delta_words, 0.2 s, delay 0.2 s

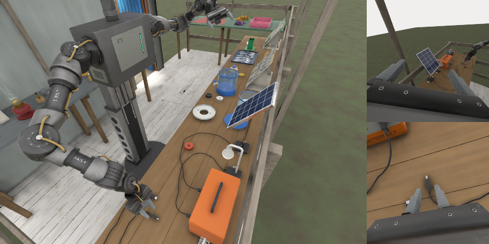R -185 804 289, 31 94 -17, -48 0 -87, 34. L 213 265 1121, 21 19 -96, -94 32 -14, 110. Camera 1635, -3 68 73, 100 4 0

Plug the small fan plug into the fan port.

R right 11 down 32 near 6 tipaway 0 close 4 L right 1
